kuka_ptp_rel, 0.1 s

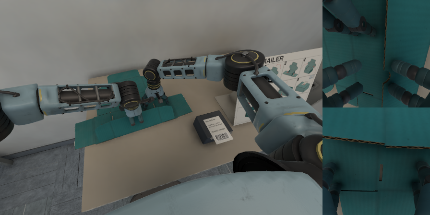R joints 83 29 -104 78 87 -72 -42, 526 -138 14, 1 0 -100, -5 100 0, 112, tips 18 -66 131, 19 66 131, -19 66 131, -19 -66 131. L joints 93 10 -112 94 71 -68 91, 480 -20 53, 34 0 -94, -94 0 -34, 36, tips 19 27 111, 19 -26 111, -19 -26 111, -19 25 110. Torso joints 676. Base. Head -20 54. Camera 117 -26 567, 55 -20 -81, -34 -94 0

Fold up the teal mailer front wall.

R: PTP_REL {A1 -0.01, A2 0.02, A3 -0.07, A4 0.22, A5 -0.35, A6 0.23, A7 0.67}
R: GRIP(101.5)
L: PTP_REL {A1 1.75, A2 2.59, A3 1.21, A4 3.93, A5 2.60, A6 -1.16, A7 -3.39}
L: GRIP(74.5)
L: SET_thumb({thumb_x 0.0, thumb_y 13.6, thumb_z 7.8})
L: SET_index({index_x 0.0, index_y -17.5, index_z 9.2})
L: SET_middle({middle_x 0.0, middle_y -17.5, middle_z 9.2})
L: SET_ring({ring_x 0.0, ring_y 17.7, ring_z 8.8})
